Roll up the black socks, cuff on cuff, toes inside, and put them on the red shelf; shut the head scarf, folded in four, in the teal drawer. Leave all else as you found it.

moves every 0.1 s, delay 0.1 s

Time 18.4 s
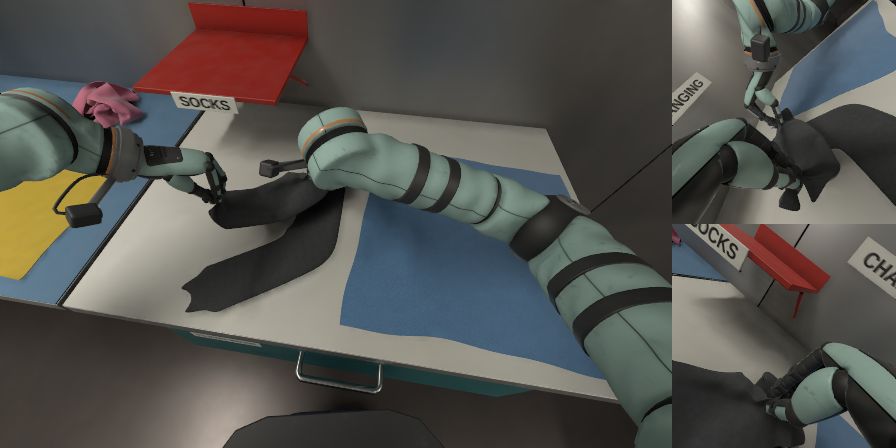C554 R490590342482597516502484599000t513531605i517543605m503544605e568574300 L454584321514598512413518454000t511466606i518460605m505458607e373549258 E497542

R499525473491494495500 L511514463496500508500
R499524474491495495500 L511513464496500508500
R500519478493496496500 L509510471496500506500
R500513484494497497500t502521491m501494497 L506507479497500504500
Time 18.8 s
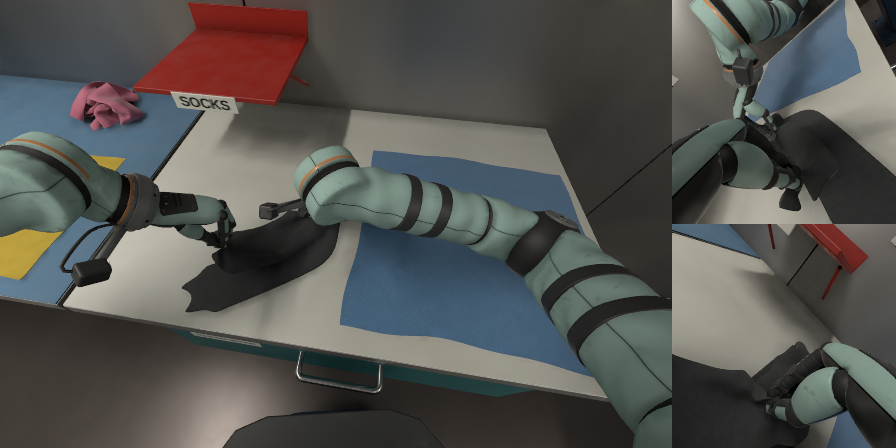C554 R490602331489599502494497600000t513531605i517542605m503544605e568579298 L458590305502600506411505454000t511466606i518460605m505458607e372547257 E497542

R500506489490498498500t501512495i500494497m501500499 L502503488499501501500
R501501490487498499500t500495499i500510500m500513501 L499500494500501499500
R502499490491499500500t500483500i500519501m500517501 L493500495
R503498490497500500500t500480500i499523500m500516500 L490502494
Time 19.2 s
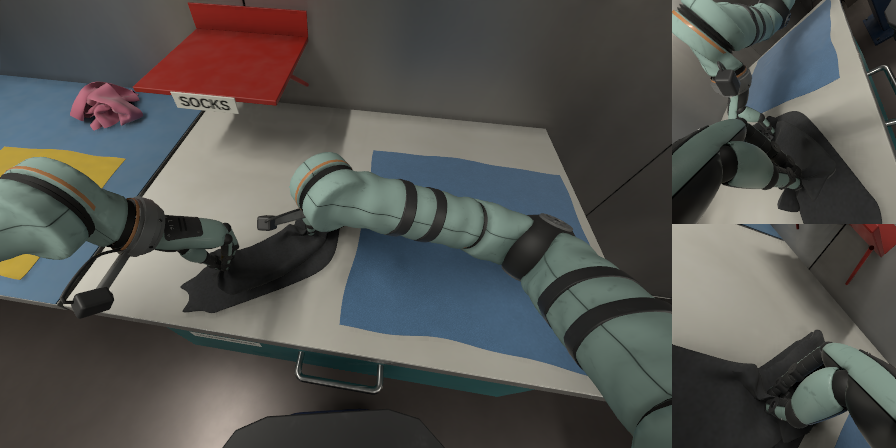C554 R489606324492599488490511599001t513532604i518544605m504547605e567579298 L458593299500600504411502454000t511466606i518460605m505458607e372547256 E497542

R502498492i499521499m500516500 L492506494500500499500
R501498496t500492500i499516497m500513499 L496510496501500498500
Rm500510500 L496516497
R501498499i500506499m500507500 L495520496
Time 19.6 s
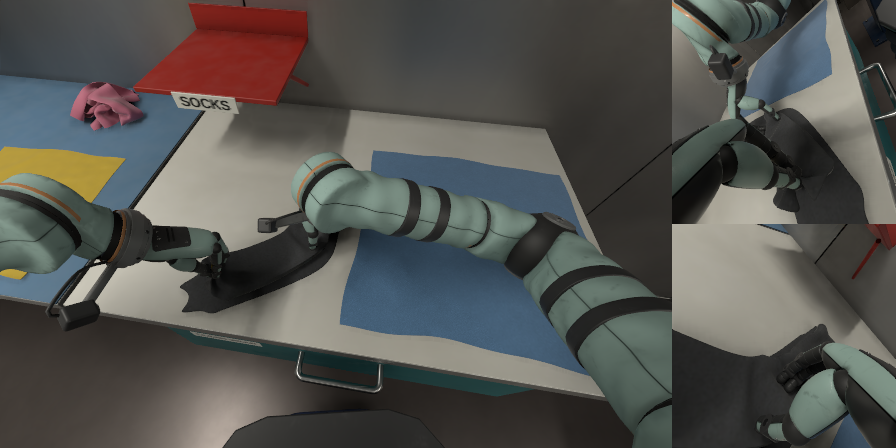C554 R490606322492599486490514599041t513513604i517568605m504566605e568579298 L455596298502600504411504454000t511466606i518460605m505458607e369546251 E497542

R501493498t500499500i501499501m500506500 L496520497
R502487497t500498500i501497502 L498516498
R506480496i501496501m500501500 L499508498
R512475497i500497501m500496501
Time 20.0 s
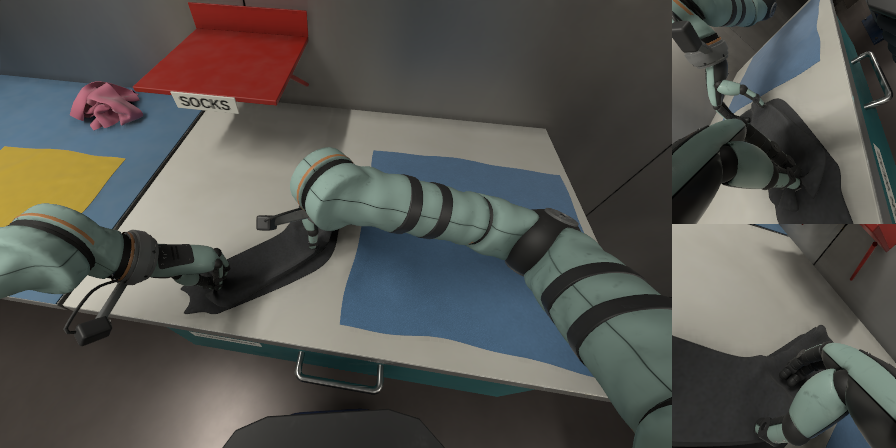C554 R490603321492599486490514599048t513512604i518571604m504574604e568577299 L453605297502600504411504455000t511466606i518460605m505458607e369550248 E497542

R524471500502498499500m500495501
R535469505505496499500
R547473512509493499500
R556479517511491498500e548506480
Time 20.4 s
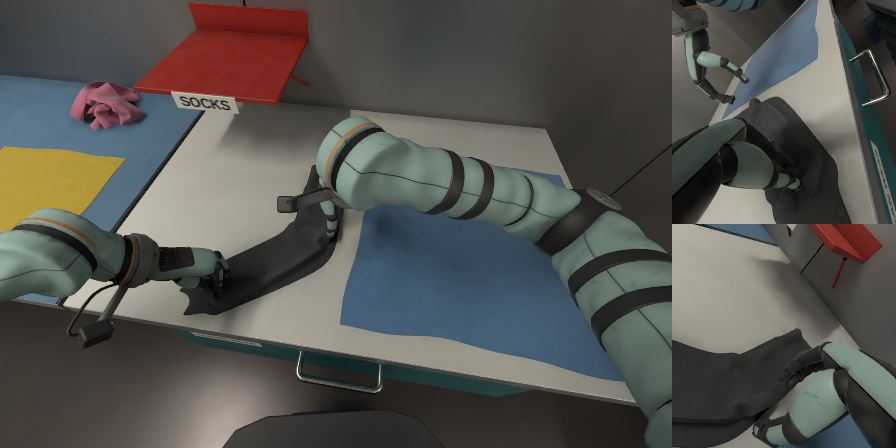C554 R500592322493599489487510599046t513510604i518569605m504570605e577569300 L453606296502600504411504454000t511466606i518460605m505458607e369550248 E497542

R559483518511491497500e549512473
R560485518511490497500e548510468
R562490514507489498500e549509462
R564494509503489499500e547507457
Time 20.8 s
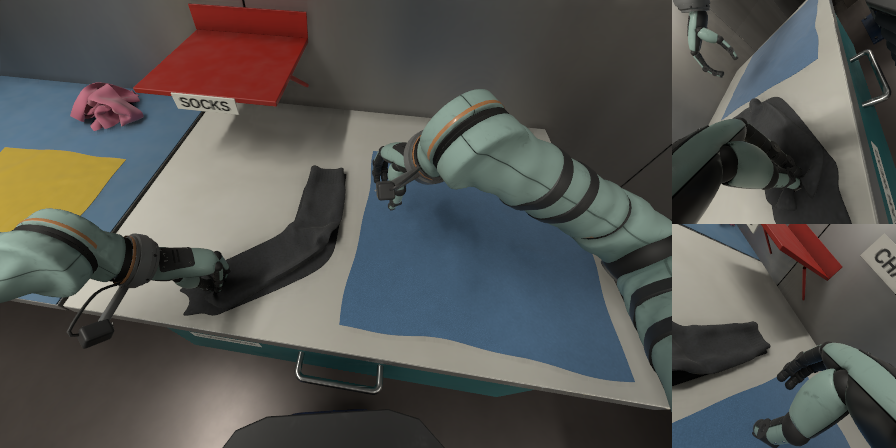C554 R524584330496600505473494596046t513510604i518569605m504569605e598572289 L452606297502600504411504454000t511466606i518460605m505458607e368550248 E497542

R565497506502488500500e542505455
R565498505501487500500e534504456
R565498506500488499500e526503462
R563497506500488499500e518501469
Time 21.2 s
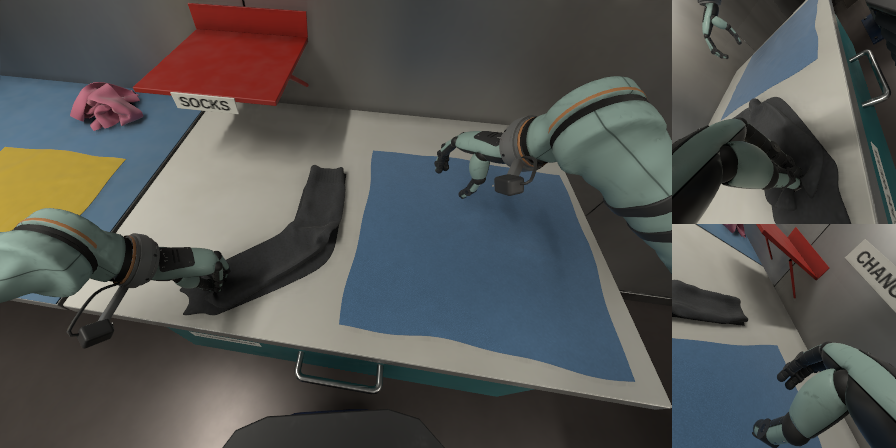C554 R549583333495600508458491590046t513510604i518569605m504569605e617575269 L452606297502600504411504455000t511466606i518460605m505458607e368550248 E497542

R553498504500490499500e511501478
R541498503500492499500e506500487
R522499501
hold
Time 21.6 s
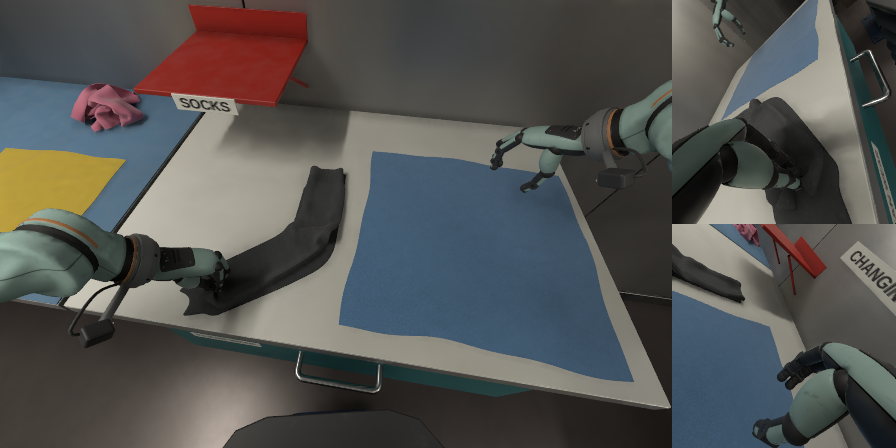C554 R576582336494600508442490581046t513510604i518568605m504569605e623575258 L452606297502600505411504454000t511466606i518460605m505458607e368551249 E497542

R500499499
R500499499500500500500
hold
hold
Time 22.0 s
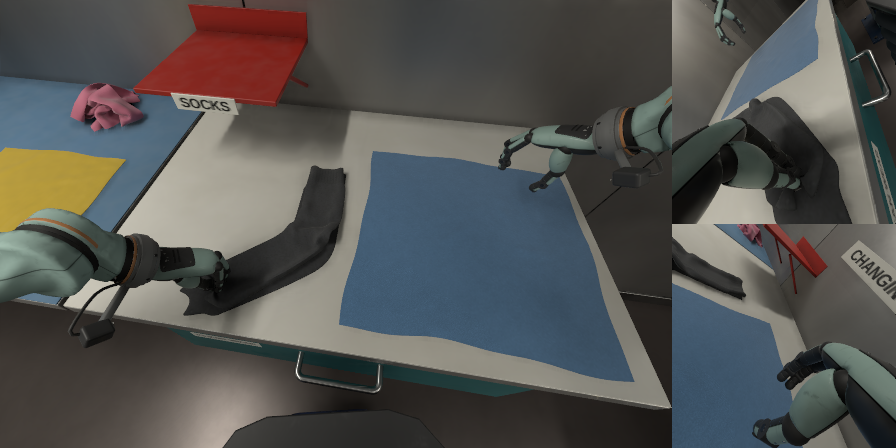C554 R578582336495600507442491581046t513510604i518568605m504569605e623575257 L452606297502600504411504454000t511466606i518460605m505458607e368551248 E497542

hold
hold
R498499499 L499499499
R497499499 L499500499
hold
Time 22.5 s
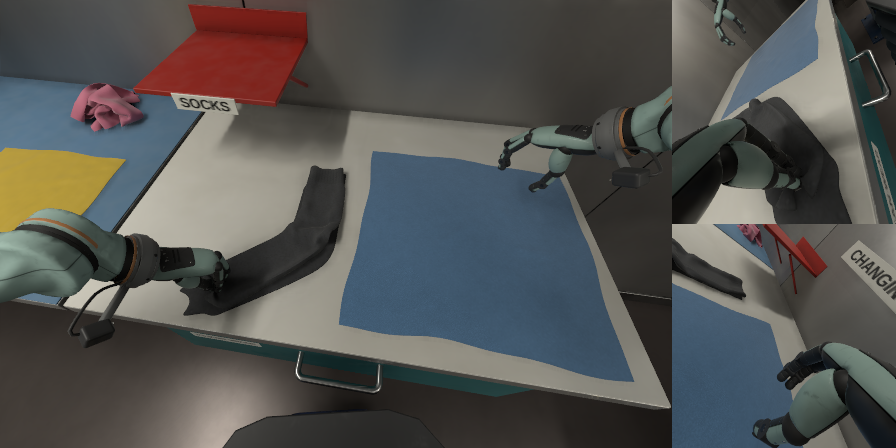C554 R578582336494600507442491581046t513510604i518568605m504569605e623575258 L452606297502600504411504455000t511466606i518460605m505458607e368551248 E497542

hold
R500498499
hold
L497498499t504477491i499511495m499507495
L494498498499500498500t502494498i500497500m499495499
L492498497499500497500t502514499i501483502m499484500
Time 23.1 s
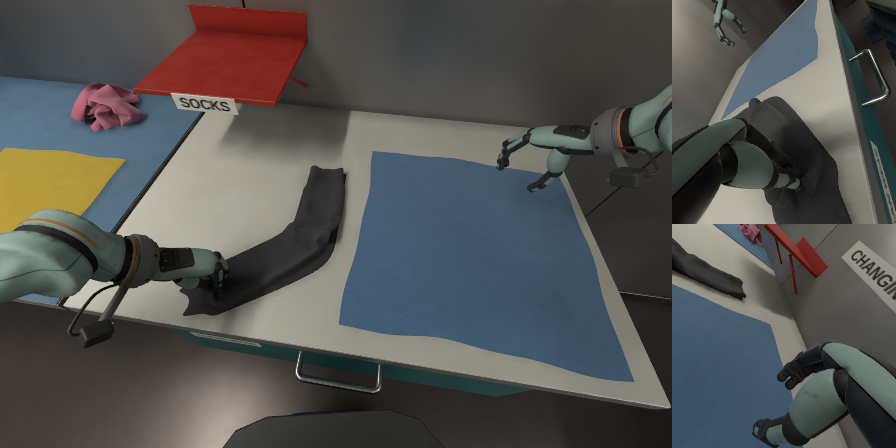C554 R577582336494600507442491581046t513510604i518568605m504569605e623575258 L452606297502600504411504455000t511466606i518460605m505458607e368550248 E497542

L491497496499500497500t504520499i502476501m500475501
L492499497t503523498i502477499m500480499
L496504498t501514499i501487499m500489499
L499505499i500495499
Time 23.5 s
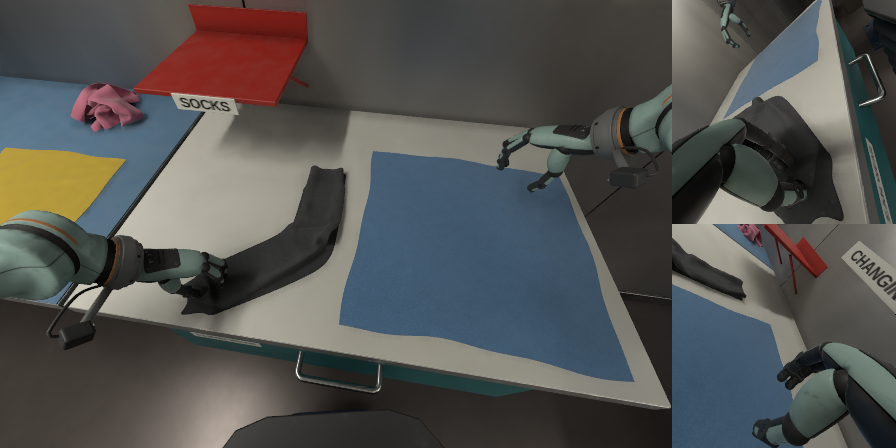C554 R577582336494600507442491581046t513510604i518568605m504569605e623575258 L448606296506600503411506455031t513481605i518439606m503437607e367547244 E497542

L500502499
L501500499t500491500i500505500m500506499
L502499500t500493500i500505500
L503499501m500505500
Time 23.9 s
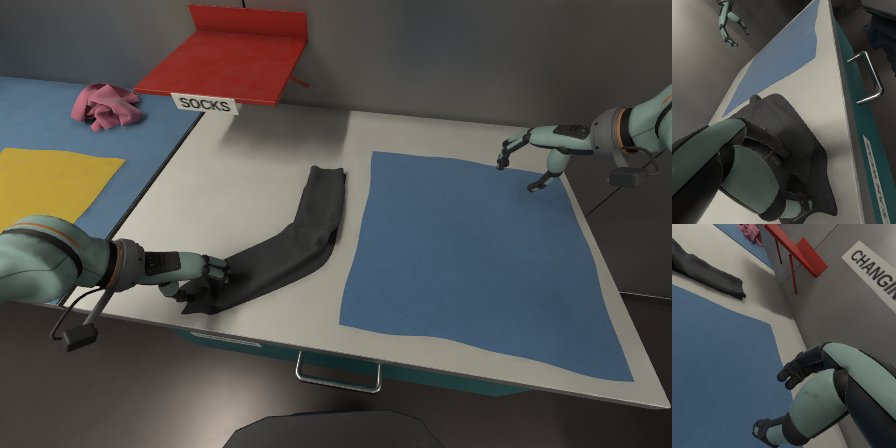C554 R577582336494600507442491581046t513510604i518568605m504569605e623575258 L448607296506600503411506455039t513486604i518435605m503435605e367548244 E497542

L503499501t500496500i500504500m500505500
L503499501i500504500m500504500
L503499500t499497500i500504500m500505500
L503499500t499496500i500504500m500505500
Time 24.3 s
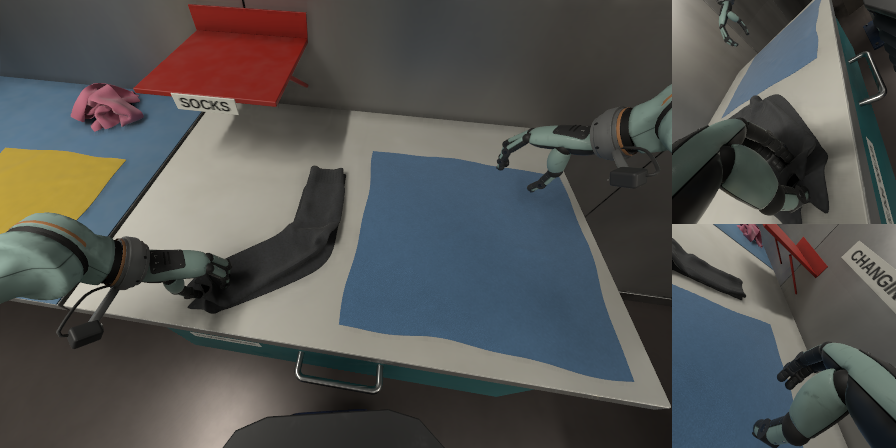C554 R577582336494600507442491581046t513510604i518568605m504569605e623575258 L450607297506600503411506454025t513480604i518441605m503442605e367549245 E497542

L502499500t500496500i500504500m500504500
L502499501t500496500i500504500m500505500
L503499501t500496500i500504500m500505500
L503499501t500496500i500504500
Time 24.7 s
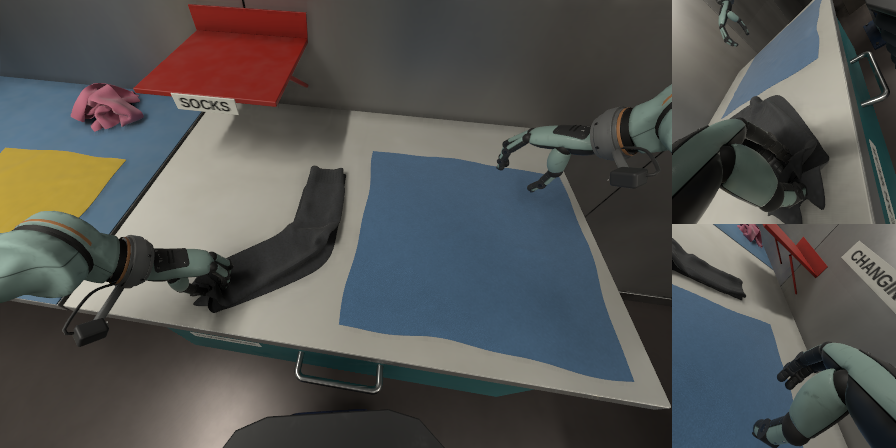C554 R577582336494600507442491581046t513510604i518568605m504569605e623575258 L451607297506600503411506455017t513476604i518446605m503447605e367550247 E497542

L503499500t500496500i500504500m500505500
L503500500t500495500i500504500m500505500
L503500501t500495500i500504500
L506494502498500504500t500495500i500504500m500505500
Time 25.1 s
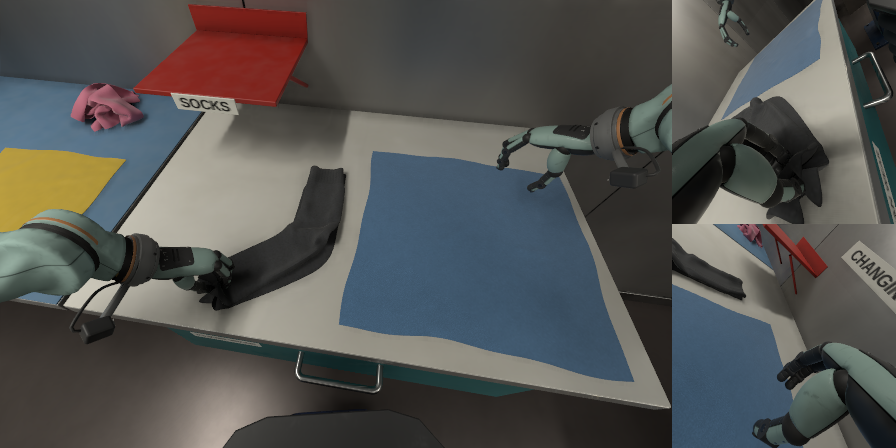C554 R577582336494600507442491581046t513510604i518568605m504569605e623575258 L452607298506600503411506455008t513472605i518451605m503452605e368552248 E497542

L511484504494501511500t500494499i500504500m500505500
L516478507490501519500t500494499i500504500m500505500
L520478509488501525500t500493500i500505500m500506500
L522483509487502528500t500498499i500506499
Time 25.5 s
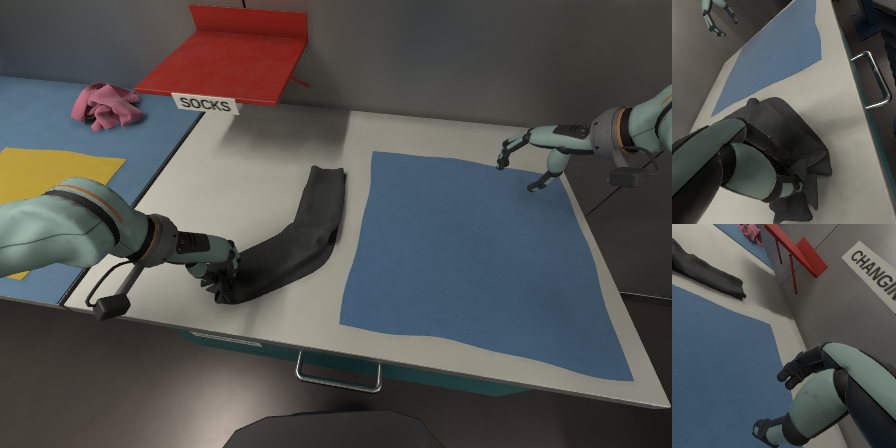C554 R577582336494600507442491581046t513510604i518568605m504569605e623575258 L456602300490599494411488455001t512470605i518454606m503457606e374552261 E497542

L523490508487502529500i500507498
L523498508487502529500t501489497i499505498m501504498
L522506508487502528500t501480494i499508497m501506497
L518513507489502524500t502472490i498512494m501508495
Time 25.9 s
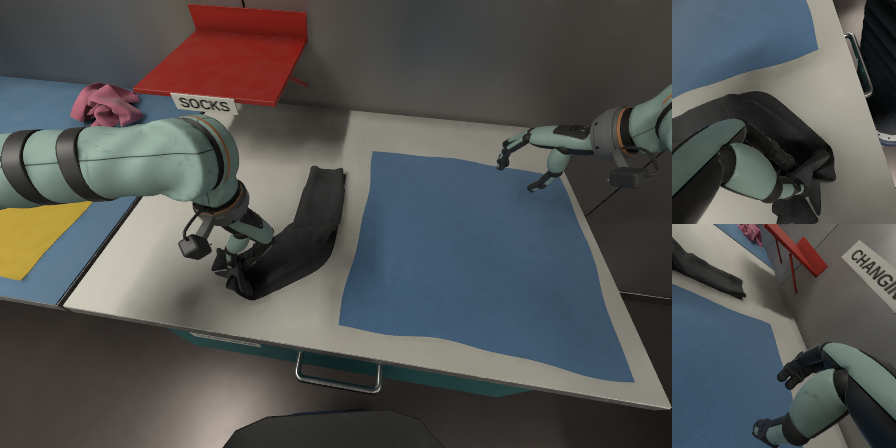C554 R577582336494600507442491581046t513510604i518568605m504569605e623575257 L464598303450583476425444465000t513472606i518458605m503460606e398543288 E497542

R499498499 L513518505492502518500t503472489i498514494m501509495
L507515502496501510500t502477491i498511495m502505496
L502506500499500504500t501494497i499497500m500492500
L499499499t499514499i500479501m498478500
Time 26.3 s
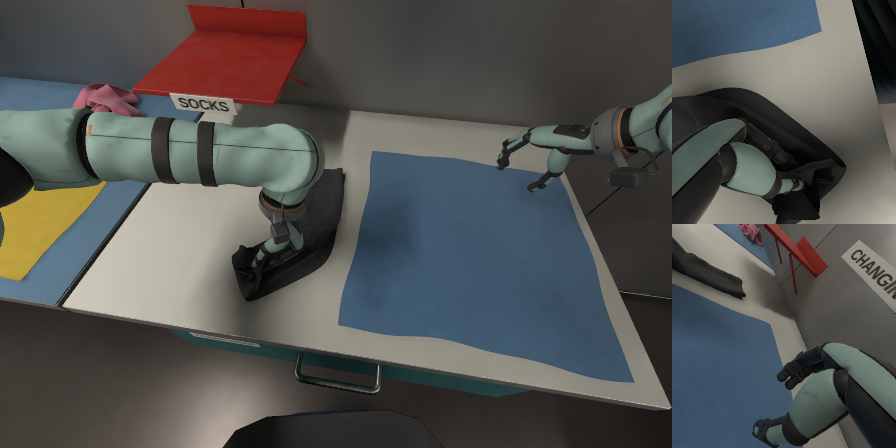C554 R577582336494600507442491581046t513510604i518568605m504569605e622575257 L470604305428562468444421476000t514469606i518457606m505459606e418542297 E497542

L499497498t499521499i500479500m499477500
L502493500t499524499i500481499m500481499
L506487502t500514499i500487498m501479498
L507482503502500496500t500505499i500490498m501482498
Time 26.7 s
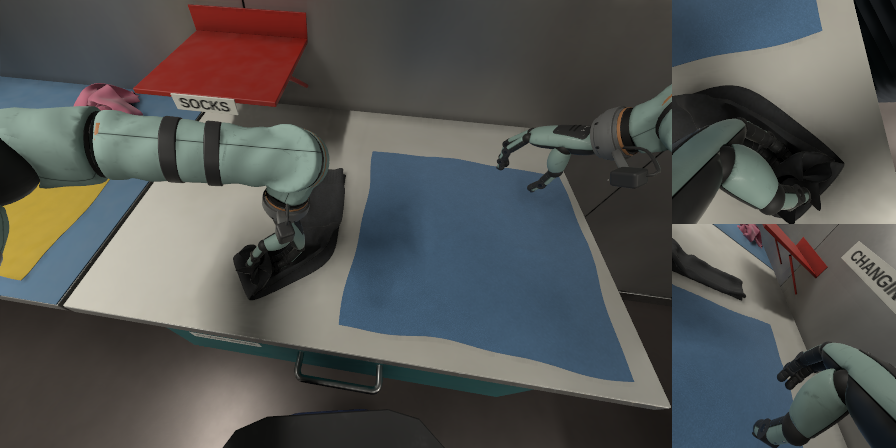C554 R577582336494600507442491581046t513510604i518568605m504569605e623575258 L470603306428561468444421475032t513485605i518438606m503442605e419541298 E497542

L505477502505500489500t500501500i500496500m501487498
L498477498509499481500i500500501m500500501
L489481494513499472500i500502501m499506502
L484486492515498467500e432527464
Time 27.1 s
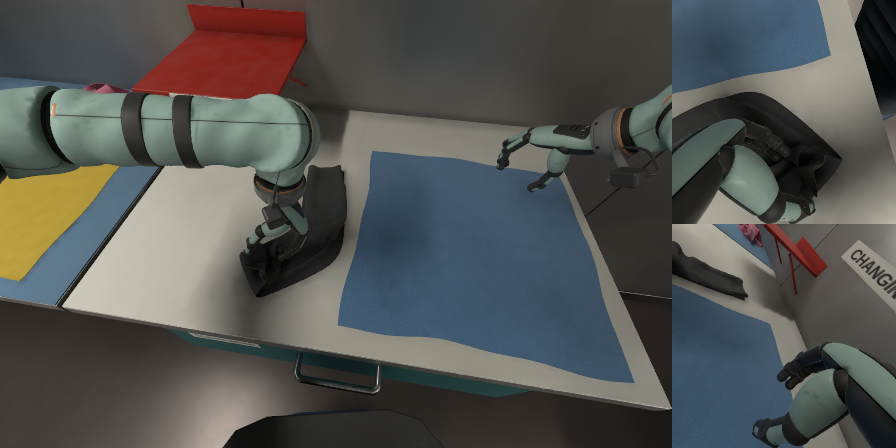C554 R577582336494600507442491581046t513510604i518568605m504569605e622575257 L472595306439574473433433469050t513490604i518430605m504424603e412538295 E497542

L483492492516498466500
L484500492516498465500m500502500
L486508492516498465500
L487512493515498469500
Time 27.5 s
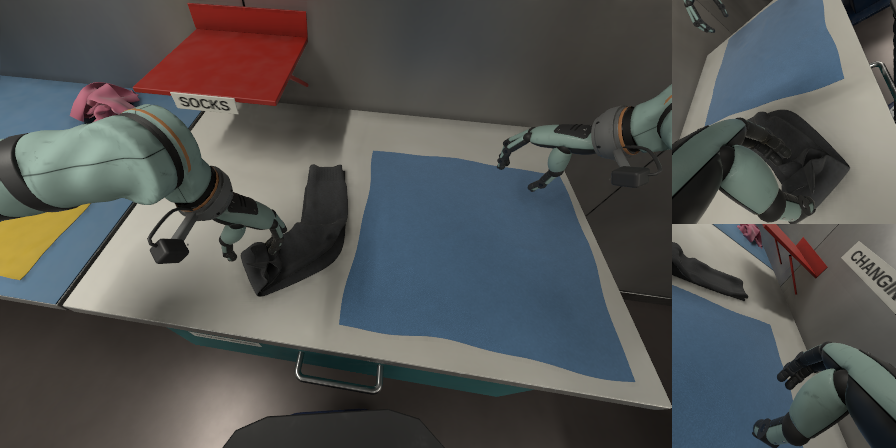C554 R577582336494600507442491581046t513510604i518568605m504569605e623575257 L468592304485599493411483457046t513490604i518432606m503431605e384550276 E497542

L489511494513499474500
L492508496509499482500
L496504498
hold
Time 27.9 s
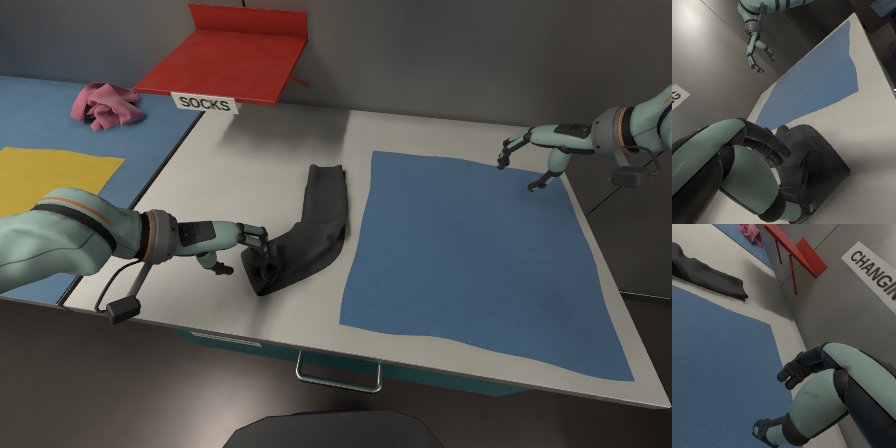C554 R577582336494600507442491581046t513510604i518568605m504569605e623575258 L465597303523597512414526456046t513490604i518432606m503432605e371560253 E497542

hold
hold
L504512507500502500500
L507523514499503501500
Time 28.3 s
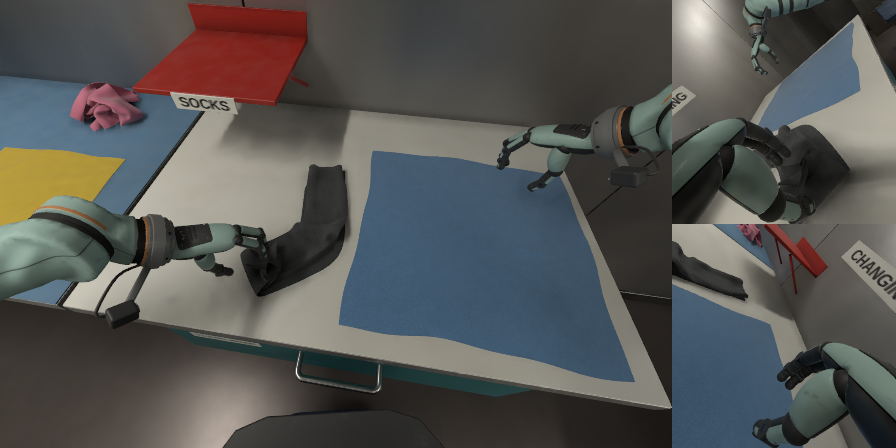C554 R577582336494600507442491581046t513510604i518568605m504569605e623575258 L465597303524596512414527456046t513490604i518432606m503432605e370561252 E497542

L505520511
L502511504t500497500i500503500m500503500
L501504499t500495500i500505500m500505500
L501500498m500505500
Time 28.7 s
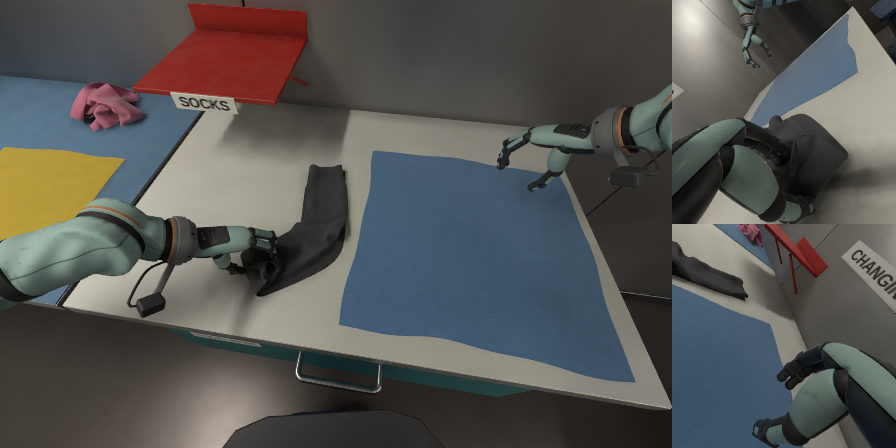C554 R577582336494600507442491581046t513510604i518568605m504569605e623575257 L467606307523597510413526458045t513490604i518432606m503432605e374568255 E497542

L501499499t500496500i500506500m500505500
L502499501t500496500i500506500m500505500
Lt500496500i500506500m500505500
L501498500t500496500i500506500m500505500
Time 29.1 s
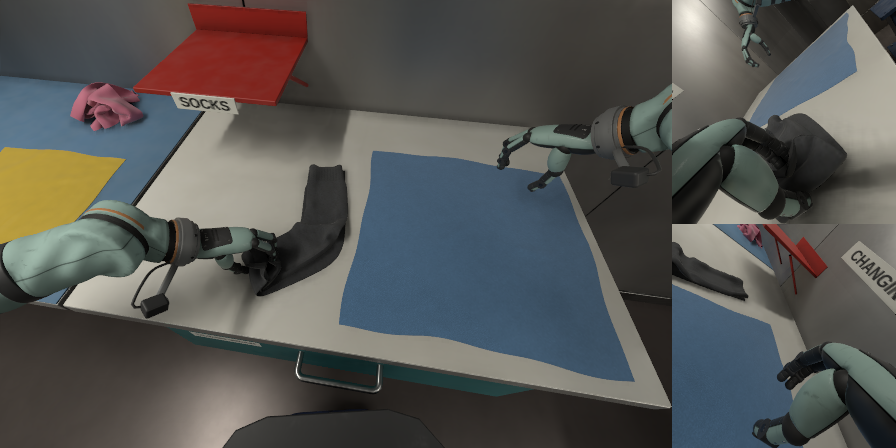C554 R577582336494600507442491581046t513510604i518568605m504569605e623575258 L467606307523597511413526458035t513485604i518438606m503438605e374568256 E497542

L501498499t500496500i500506500m500505500
L502499499t500496500i500506500m500505500
L502499500t500496500i500506500m500505500
Lt500496500i500507500m500505500
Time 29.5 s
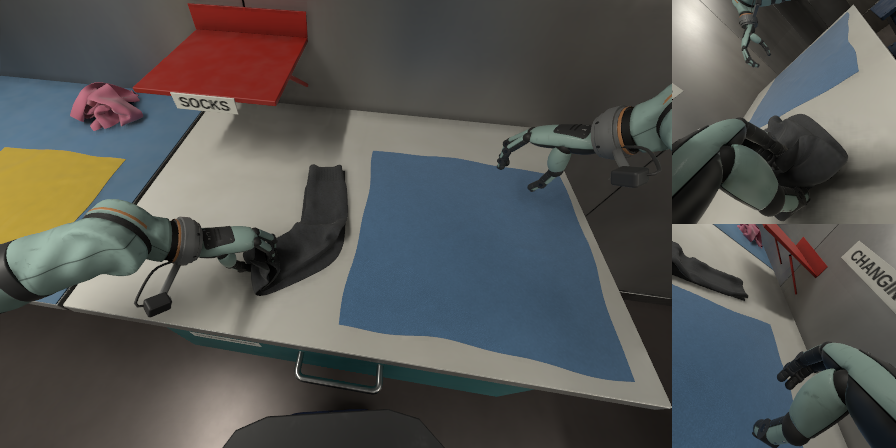C554 R577582336494600507442491581046t513510604i518568605m504569605e623575258 L468606308523597511413526458023t513481604i518446606m503444605e375569257 E497542

L501499500t500495500i500507500m500505500
L502499500t500495500i500507499m500505500
Lt500495500i500508499m500505500
L503497500500500501500t500495500i500507499m500506500
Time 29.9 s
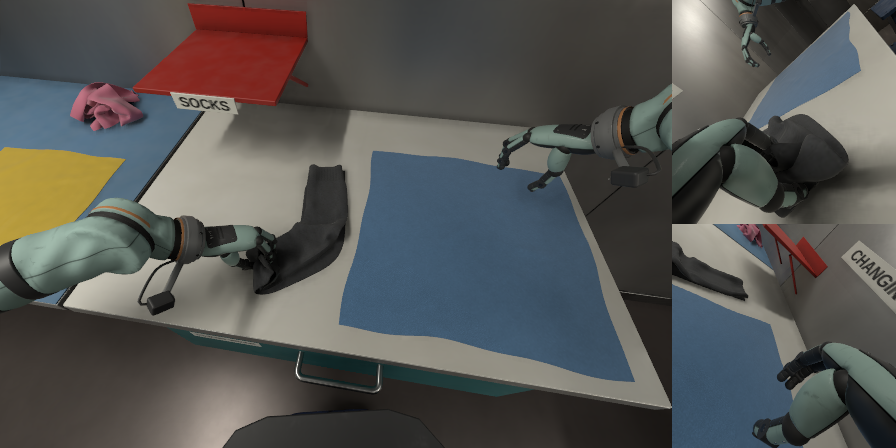C554 R577582336494600507442491581046t513510604i518568605m504569605e623575258 L469606308523597511413526458012t513477605i518453606m503450605e375569257 E497542

L510488503496501508500t500494500i500506499m500506500
L517479506492501516500t500493499i500506498m500506499
L523477510489501523500m500507499
L527479512488501528500t500496499i499503499m500507499
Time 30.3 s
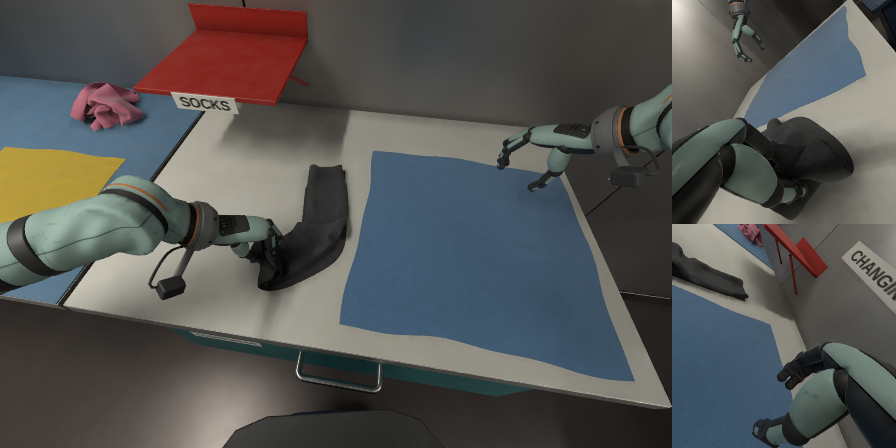C554 R577582336494600507442491581046t513510604i518568605m504569605e623575258 L473602310512599505410512458006t513475606i518458606m503455606e381565268 E497542

L528484512487501530500t500488497i498506498m500503498
L528491511487501530500t501479493i498511495m501505496
L528502511488501529500t502472490i498516493m501506496
L526511511489501527500m501507496
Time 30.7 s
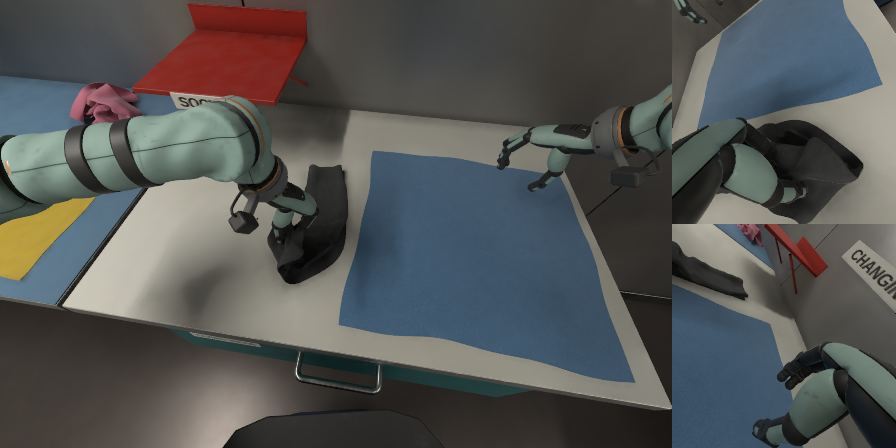C554 R577582336494600507442491581046t513510604i518568605m504569605e623575257 L483596314469594484415465461004t513475606i518459605m503458605e406549292 E497542

L519517508491501521500
L512518505494501514500t502473490i498513494
L505510502498501507500t501482494i500504498m500499499
Lt500500498i501486502m500484501
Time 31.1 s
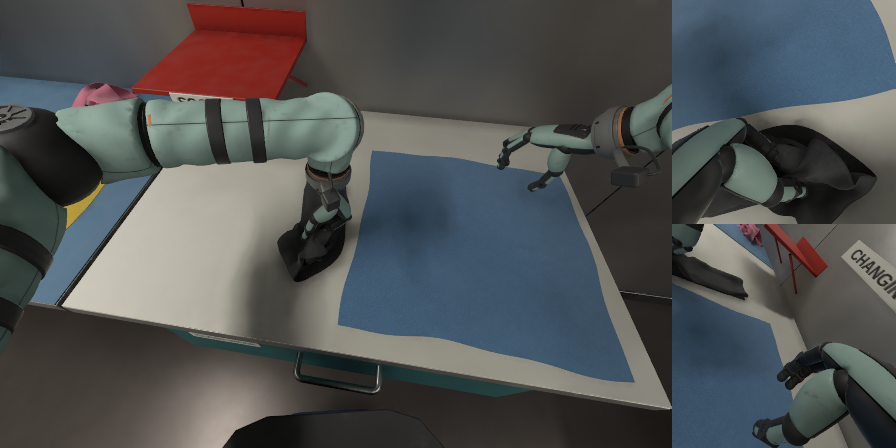C554 R577582336494600507442491581046t513510604i518568605m504569605e622575257 L491603318440575472431434470003t513475606i517460605m504459605e432544300 E497542

L499498498t500513499i501473501m500474501
L500496499t500516499i500471500m500477500
L503490501t500515499i499479497m500485499
L505484502500500499500t500507500i499491498m500492499
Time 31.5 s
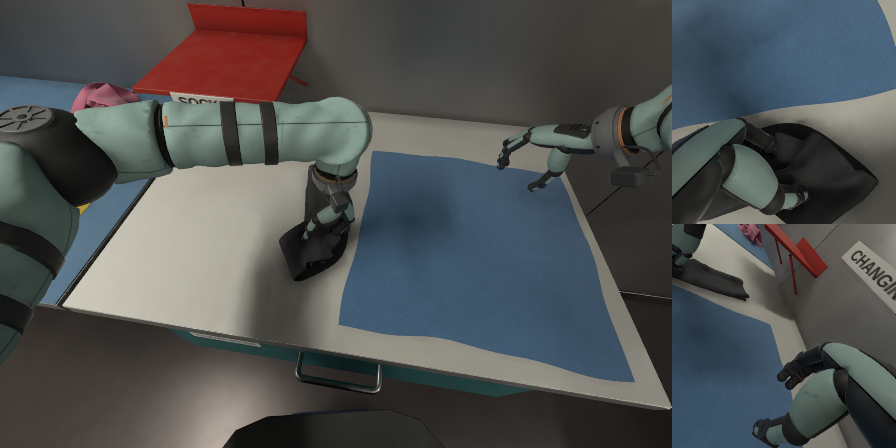C554 R577582336494600507442491581046t513510604i518568605m504569605e623575258 L492603318438574473432433470031t513483605i519441607m503438606e434544301 E497542

L505479500502499496500t500502500
L501477498505498491500m500500501
L491480493510496482500
L482486487515493475500m500502500e436515486
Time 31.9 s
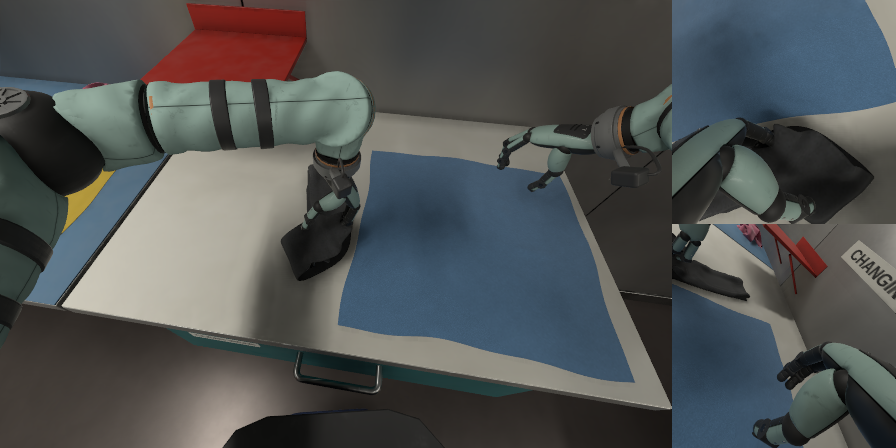C554 R577582336494600507442491581046t513510604i518568605m504569605e622575257 L494595319444579475428439467047t513490604i518431605m503430605e431540300 E497542

L478491484517493472500e430526477
L478497484517493470500
L480505485517493470500
L482511485516493471500
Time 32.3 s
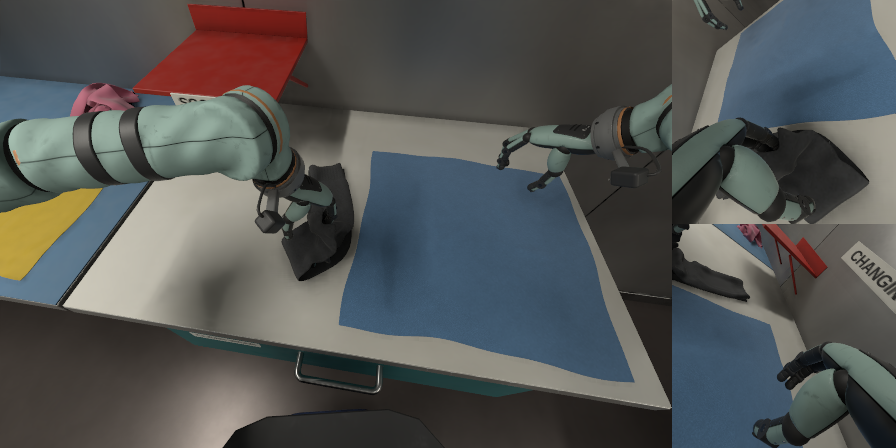C554 R577582336494600507442491581046t513510604i518568605m504569605e623575257 L488592314477597491417476451045t513490604i518432605m503432605e403549291 E497542

L485512487514494476500
L488510490511496481500
L493506494506498489500
hold
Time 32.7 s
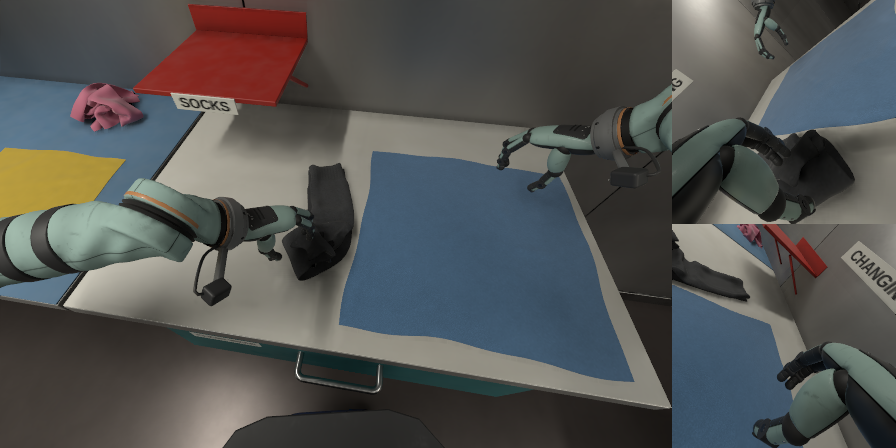C554 R577582336494600507442491581046t513510604i518568605m504569605e623575258 L482597310519597514422524442045t513490604i518432605m503432605e384566272 E497542

hold
hold
hold
hold
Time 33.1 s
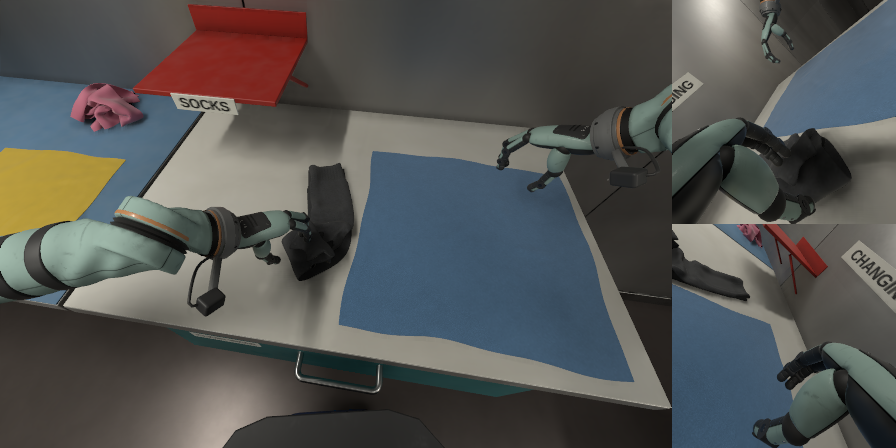C554 R577582336494600507442491581046t513510604i518568605m504569605e623575258 L482597309522596516423527442045t513490604i518432605m503432605e383568270 E497542

hold
L506511505501508498500
L510522509502515497500
L507519507502510498500
L502511502501503499500t500497500i500503500m500502500
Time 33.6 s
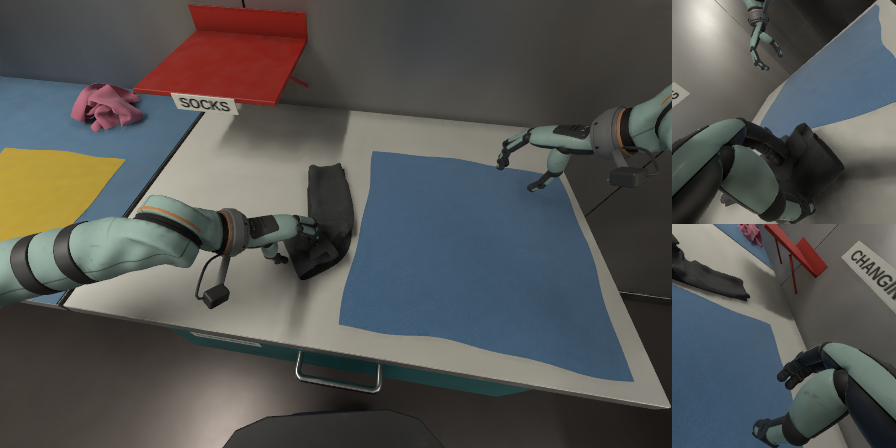C554 R577582336494600507442491581046t513510604i518568605m504569605e623575258 L484602312526596514418529452045t513490604i518432605m503432605e384570270 E497542

L501505499t500495500i500505500m500505500
Li500505500
L501499500t500495500i500505500m500504500
L501499501t500496500i500504500m500504500
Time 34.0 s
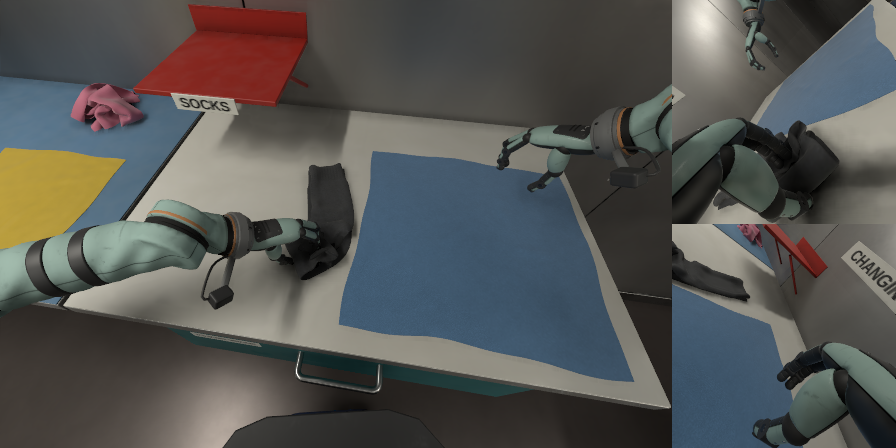C554 R577582336494600507442491581046t513510604i518568605m504569605e623575258 L485606312527595515417531454037t513486605i518436605m503436605e385572270 E497542

L501499500t500496500i500504500m500504500
L501499500t500496500i500504500m500504500
L501499500t500496500i500504500m500504500
L501499500t500496500i500504500m500504500
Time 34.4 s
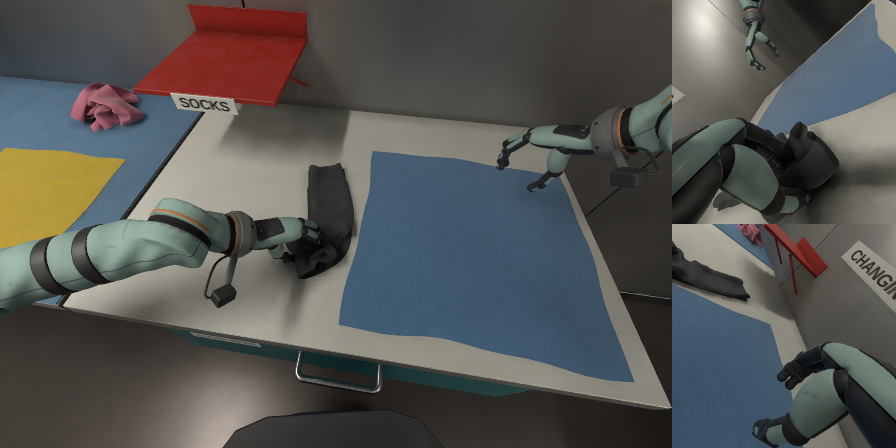C554 R577582336494600507442491581046t513510604i518568605m504569605e623575258 L486606313527595515417531454029t513482605i518440605m503440605e386573271 E497542

L501499500t500496500i500504500m500504500
L501499499t500495500i500505500m500504500
L501499499t500495500i500505500m500504500
L501499500t500495500i500505500m500505500
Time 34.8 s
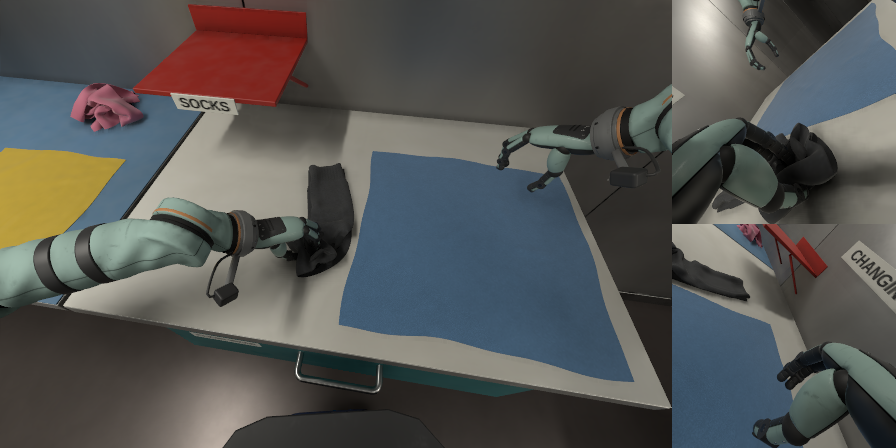C554 R577582336494600507442491581046t513510604i518568605m504569605e623575258 L487606313527595515417531454020t513477605i518444605m503444605e386573271 E497542

L501499500t500495500i500505500m500505500
L502497501499499501500t500495500i500506500m500505500
L504489509494494505500t500494500i500506500m500505500
L506480518487488509500t500493500i500507500m500505500
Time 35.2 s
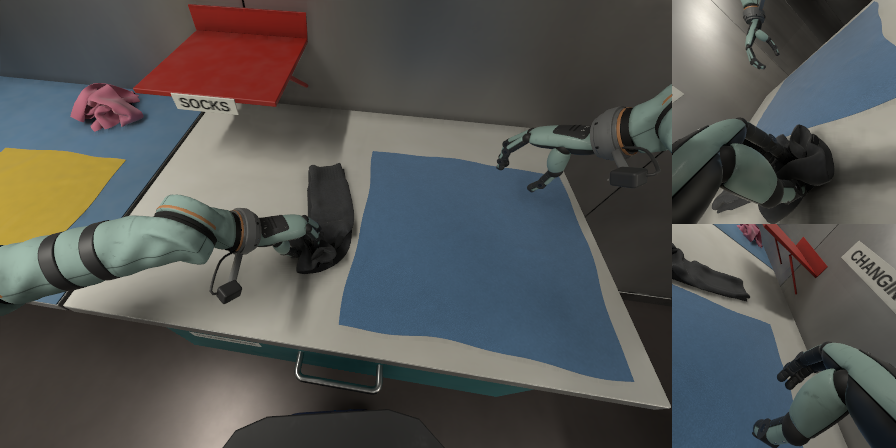C554 R577582336494600507442491581046t513510604i518568605m504569605e623575258 L488605314525596513417528452012t513474605i518449606m503449605e387573273 E497542

L508476525482483513500t500493500i500507500m500506500
L510476528480481515500t500492499i500508499m500506499
L510478529479480516500t500495499i500509498m500507499
L509483530478479517500i500509497m500507499
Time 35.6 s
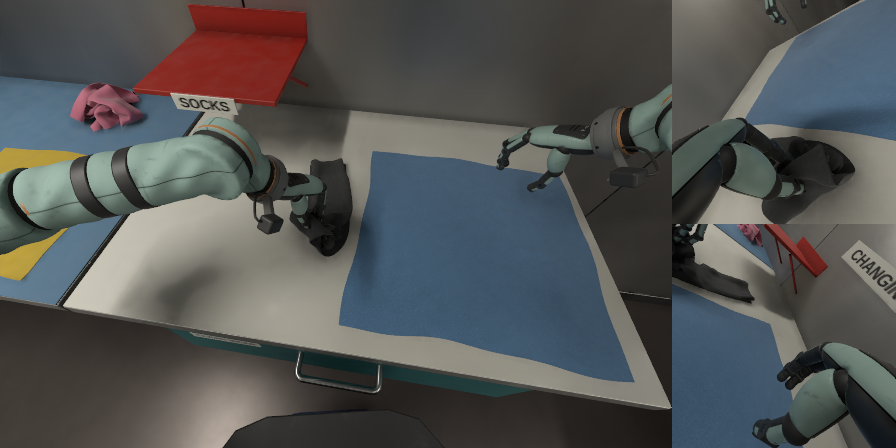C554 R577582336494600507442491581046t513510604i518568605m504569605e623575258 L491596325505599489430496429006t512472606i518454607m503453606e399559287 E497542

L509493530478479517500i499504499m500507499
L509503530479479516500t501491498i499504499
L508511530481480515500t502482495i498508497m501504497
L506517527482482514500t502474492i498514495m501506496
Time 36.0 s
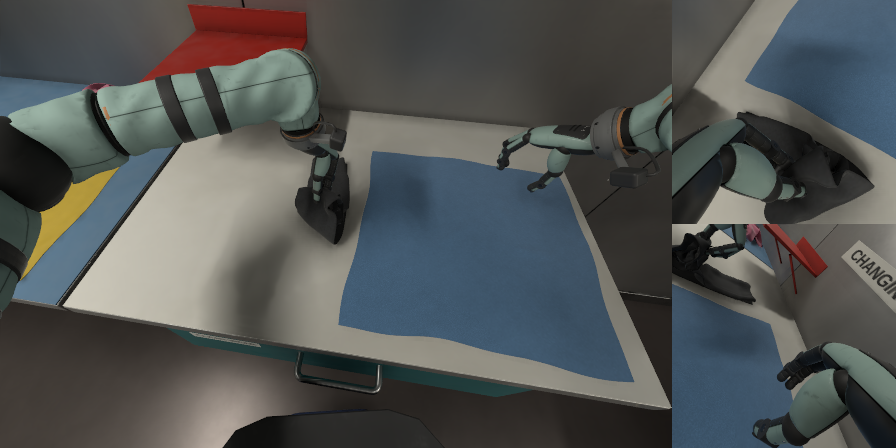C554 R577582336494600507442491581046t513510604i518568605m504569605e623575258 L494595338490589455461455419006t512474606i518456606m503457607e422545299 E497542

L505520520486486511500t503469488i498517492m501508494
L503520513491490508500t504470489i499516493m500508496
L500513505496495504500t504480493i501506497m500500498
L498504500t502500498i501489501m500488500
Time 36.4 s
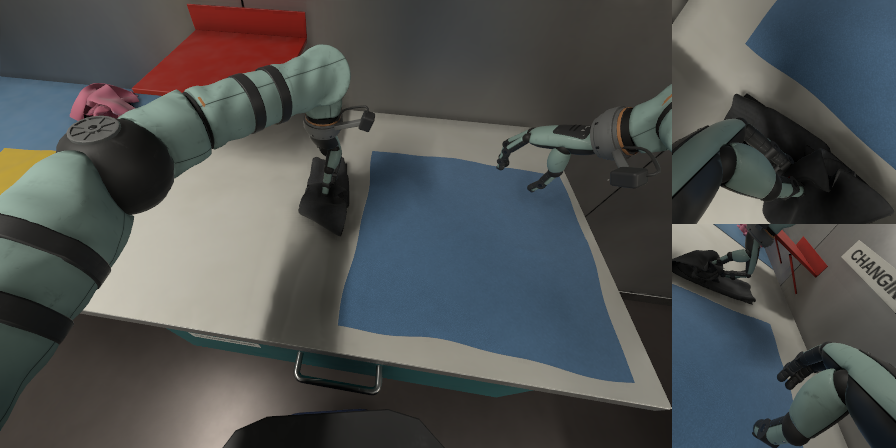C554 R577582336494600507442491581046t513510604i518568605m504569605e623575257 L497603345488576436485435426004t510473606i517457606m503456606e447547300 E497542

L498499498t502515498i500479500m500478500
L499497499t502519498i499477499m500482499
L500491502t501519499i499481498m500484499
L500484504501500500500t500509499i500491499m500493499
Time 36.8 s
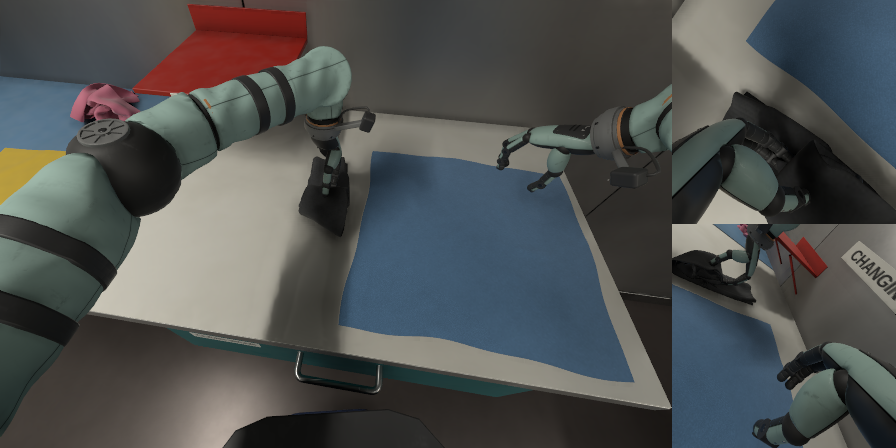C554 R577582336494600507442491581046t513510604i518568605m504569605e623575257 L497602346488576436485435425036t513485604i518437606m503436606e449547300 E497542

L500479503504500500500t500502500i500498500m500497500
L499477500509499499500
L498482491516499498500
L496488482522498497500
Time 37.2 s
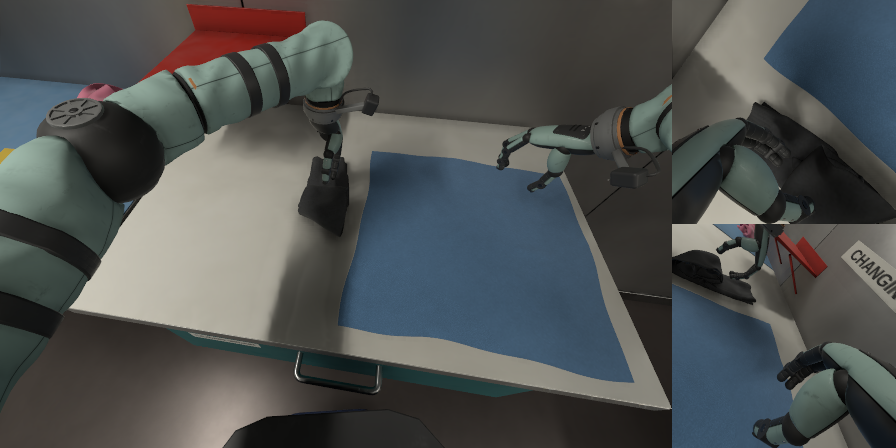C554 R577582336494600507442491581046t513510604i518568605m504569605e622575257 L497594347489582444485443419046t513490604i518432605m503431605e446543300 E497542

L495492476526498495500
L495495473530498495500
L495501472532498495500
L496508473532498495500e476507495
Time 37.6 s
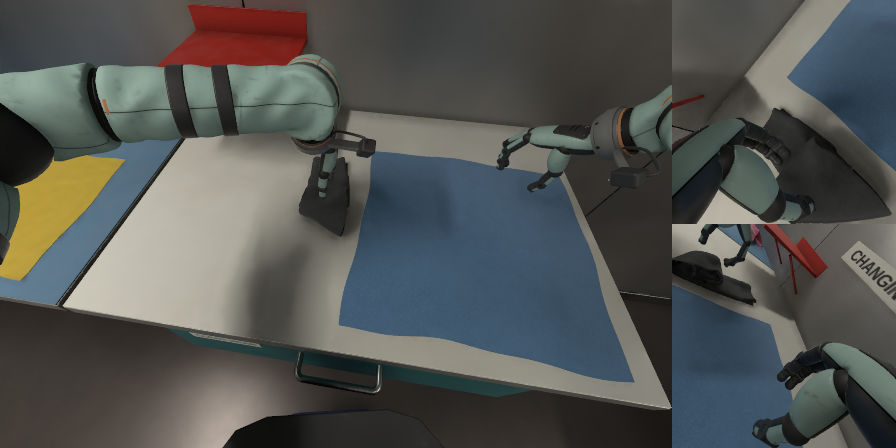C554 R577582336494600507442491581046t513510604i518568605m504569605e623575257 L496592340495597478486477404045t513490604i517432605m503432605e425536299 E497542

L497511476528498495500
L497511481523499496500
L498507487516499497500
L499503493
